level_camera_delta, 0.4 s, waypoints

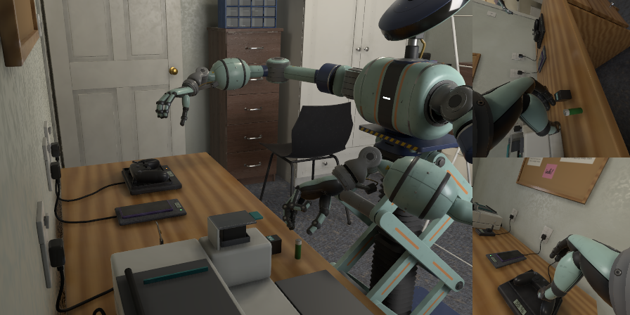R -216 342 1478, -16 87 -47, -62 -46 -64, 69, tips 15 5 125, 21 89 125, 4 89 125, -12 89 122. L 152 470 918, -42 72 -55, 80 0 -60, 34, tips 15 -22 124, 24 -71 125, 7 -71 125, -10 -40 67. Camera 552, 0 31 95, 100 0 0

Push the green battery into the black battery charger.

R500500500501501500501t500500500i500501500m500500500r500499500 L500502500500501501501t500500500i500500500m500500500r500500499
